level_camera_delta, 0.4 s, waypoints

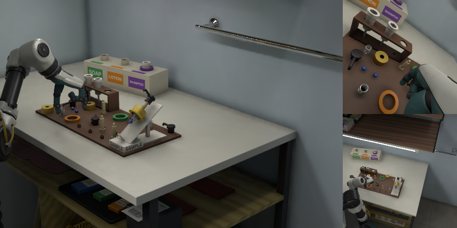R -312 616 1693, 1 100 0, 87 -1 49, 48, tips 15 4 124, 15 90 125, 6 44 74, -10 40 66, -22 39 59. Base. Camera 1469, 0 35 94, 100 0 0

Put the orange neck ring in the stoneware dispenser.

R499510500500500500501t500500500i500501500m500500499r500500500l500500500 B500500500
